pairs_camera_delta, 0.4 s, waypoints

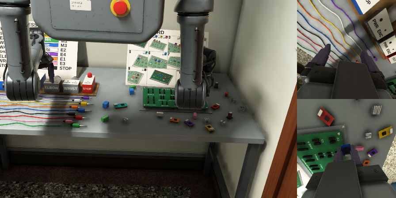R 226 9 1361, -5 89 46, 10 46 -88, 26. L -473 -72 1345, -5 88 47, 76 -27 59, 94. Base. Camera 696, 5 -88 -47

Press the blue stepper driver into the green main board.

R: position x=-45 y=-34 z=+60 rotation rx=+2.1 ry=-32.8 rz=-17.1 grip=-8 | L: position x=+0 y=+0 z=+0
